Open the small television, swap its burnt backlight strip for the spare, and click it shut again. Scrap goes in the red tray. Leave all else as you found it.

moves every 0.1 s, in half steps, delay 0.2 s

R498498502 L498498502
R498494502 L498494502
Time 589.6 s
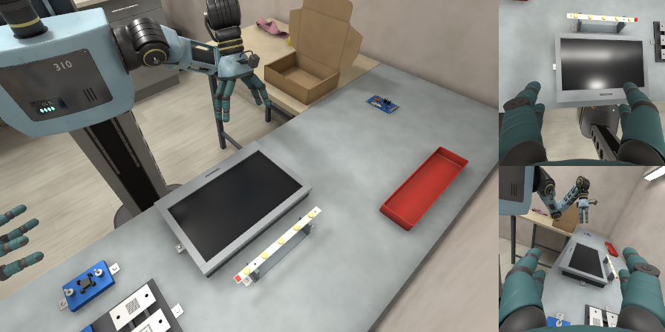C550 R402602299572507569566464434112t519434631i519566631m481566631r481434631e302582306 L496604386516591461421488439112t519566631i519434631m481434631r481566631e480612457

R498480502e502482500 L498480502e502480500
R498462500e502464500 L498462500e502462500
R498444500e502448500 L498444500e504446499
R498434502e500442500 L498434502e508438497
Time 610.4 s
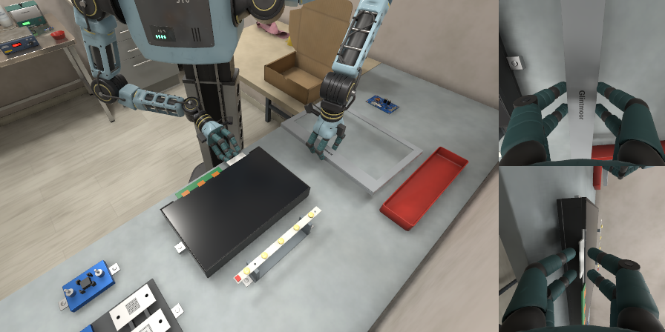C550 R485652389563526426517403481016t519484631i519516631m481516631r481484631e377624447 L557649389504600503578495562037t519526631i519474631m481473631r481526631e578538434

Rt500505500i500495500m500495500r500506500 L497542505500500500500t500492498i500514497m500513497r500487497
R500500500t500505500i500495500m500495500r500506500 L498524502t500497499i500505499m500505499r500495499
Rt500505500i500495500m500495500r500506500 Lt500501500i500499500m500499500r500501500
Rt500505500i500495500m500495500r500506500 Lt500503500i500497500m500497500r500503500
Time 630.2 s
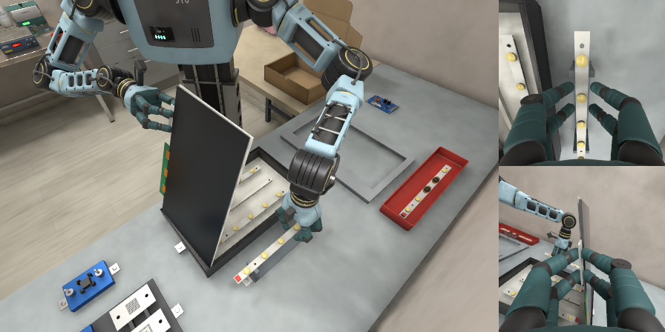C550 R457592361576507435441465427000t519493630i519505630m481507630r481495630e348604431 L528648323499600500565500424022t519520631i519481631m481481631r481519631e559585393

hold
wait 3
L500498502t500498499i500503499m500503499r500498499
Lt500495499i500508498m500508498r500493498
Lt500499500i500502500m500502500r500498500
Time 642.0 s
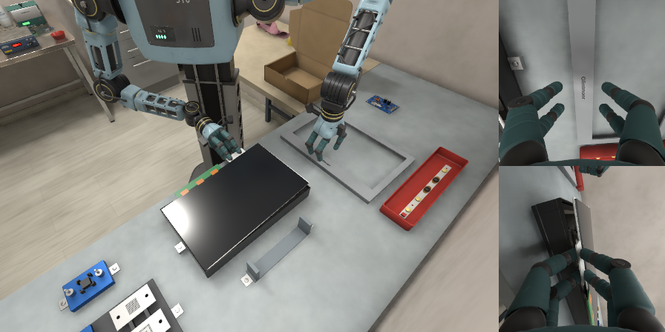C550 R487650386565517426498403476000t519491630i519504629m481508630r481496630e379625448 L557648389504600503579495561054t519535631i519465631m481465631r481535631e577536434

R499504504t500497500i500503500m500504500r500497500 L498506502500498500500
Rt500495500i500504500m500506500r500496500
Rt500494500i500509500m500507500r500492500
R499498504500500502500t500496501i500510501m500504501
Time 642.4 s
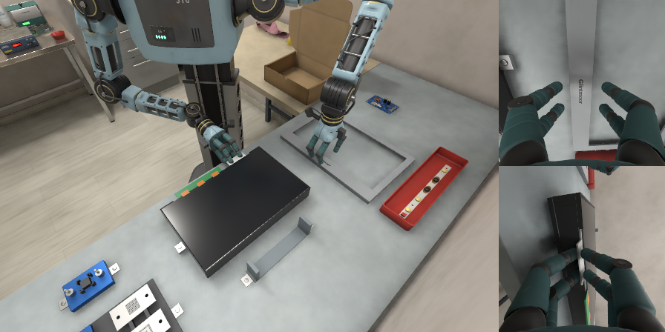C550 R487653386564522427509403479001t518489631i519506630m481510630r481492630e379625448 L558651390504600503577495563054t519535631i519465631m481465631r481535631e578538433

R491496510499500504500i500507501
R483492519499500506500i500503501
R472488529497500509500r500499501
R463486533498500511500
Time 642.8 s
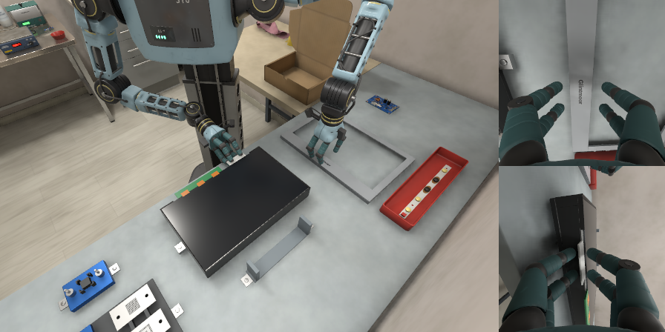C550 R486653387564523427511403479015t518484631i519515630m481516631r481485630e379625448 L558651390504600503577495563054t519535631i519465631m481465631r481535631e578538433

R452488516
R446492495
R448496480498500502500
R453496474
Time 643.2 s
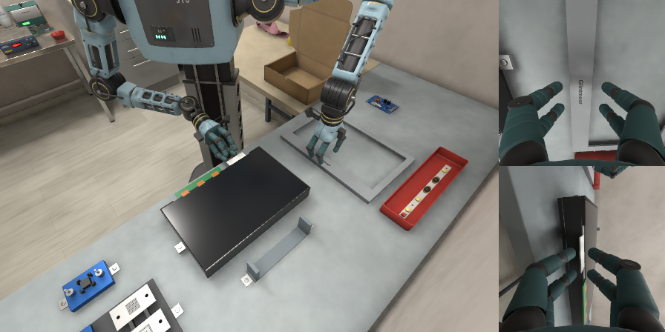C550 R481652391563526426516403480016t518484631i519516631m481516631r481484631e374624450 L558651390504600503577495563054t519535631i519465631m481465631r481535631e578538433

R459498476
R466498481
R480498487
hold
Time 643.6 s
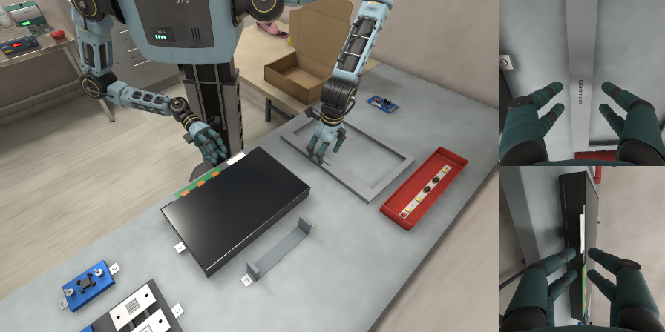C550 R473651387563526426517403480016t518484631i519516631m481516631r481484631e367621450 L558651390504600503577495563054t519535631i519465631m481465631r481535631e578538433

hold
hold
hold
hold
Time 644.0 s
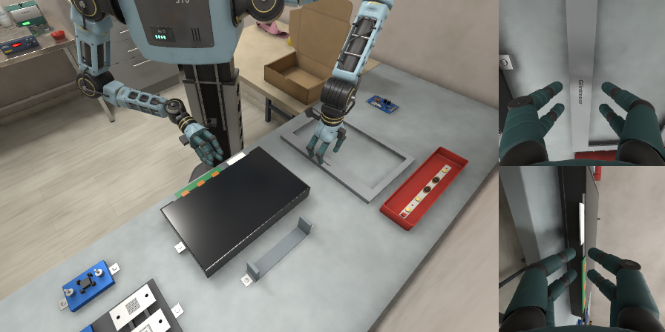C550 R471651386562526426517403480016t518484631i519516631m481516631r481484631e366620449 L558651390504600503577495563054t519535631i519465631m481465631r481535631e578538433

hold
L496498501
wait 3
L498512502
L498528502
L498542502
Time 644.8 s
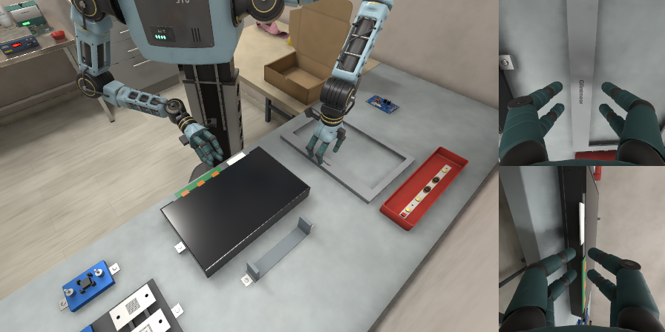C550 R471651386562526426517403480016t518484631i519516631m481516631r481484631e366620449 L558651390504600503577495563054t519535631i519465631m481465631r481535631e578539433

L500546502500502500500t500494500i500506500m500506500r500494500
L500540502t500496500i500502500m500502500r500498500
L498532502t500495499i500508499m500508499r500493499
L498520502t500496500i500505500m500505500r500496500
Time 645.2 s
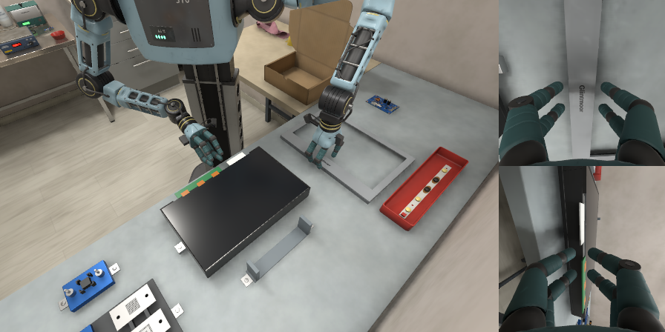C550 R471651386562526426517403480016t518484631i519516631m481516631r481484631e366620449 L558658390504600503577495563049t519532631i519467631m481467631r481533631e579543431

Lt500495500i500505500m500505500r500496500
Lt500496500i500505500m500504500r500496500
Lt500501500i500500501m500501500r500501500
Lt500496499i500507498m500507498r500494499
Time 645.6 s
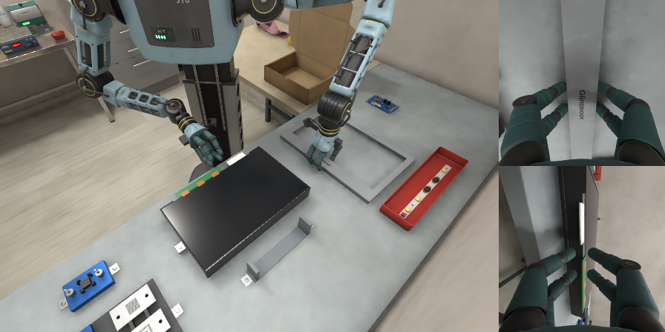C550 R471651386562526426517403480016t518484631i519516631m481516631r481484631e366620449 L558661390504600503578495563040t519528631i519472631m481472631r481529631e579546429

Lt500491498i500514496m500514497r500487497
Lt500487497i500519494m500518495r500481495
Li500518495
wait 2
R492494499505500503500t500505500i500495500m500495500r500505500 L498486500
R485490496512500508500 L498470500
R478484492519500515500t500502500i500499500m500499500r500502500 L498446500
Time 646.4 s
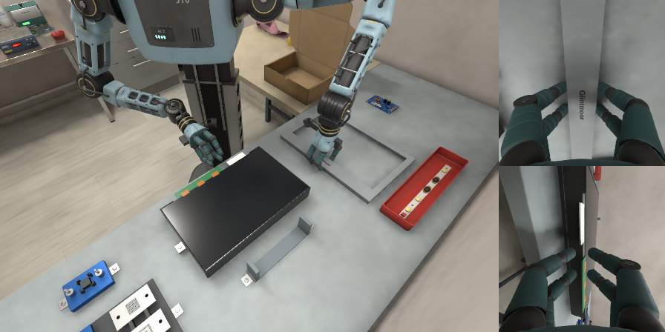C550 R471651386562526426517403480016t518484631i519516631m481516631r481484631e366620449 L558661390504600503578495563037t519527631i519474631m481474631r481527631e579546429

R472480491526500522500t500507497i500492497m500491497r500510496 L496428501
R467474487531500525500t500501500i500499500m500499500r500501500 L491408497500504500500
R463474486535500528500 L483398493500510500500
R456472481536498530500 L466414481502524498500
